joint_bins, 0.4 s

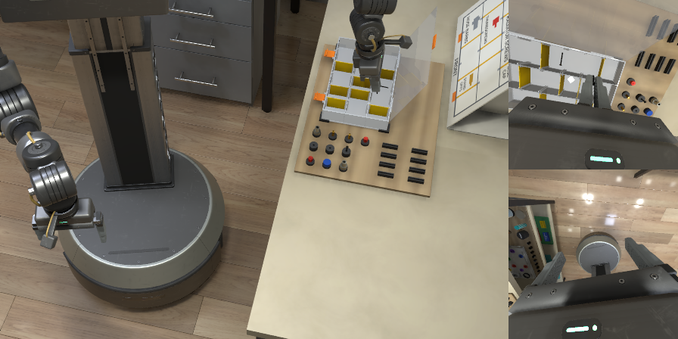R joints 25 -10 -26 86 7 -113 21, 519 -52 157, 0 0 -100, 0 -100 0, 110. L joints 26 99 -109 105 -2 -20 -20, 98 677 105, 7 23 -97, 95 -30 0, 5. Torso joints 890. Base. Camera 1341 258 1554, -57 5 -82, 8 100 1

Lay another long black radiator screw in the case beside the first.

128 128 128 128 128 128 128 255 115 115 107 102 164 135 128 0 128 128 128 128
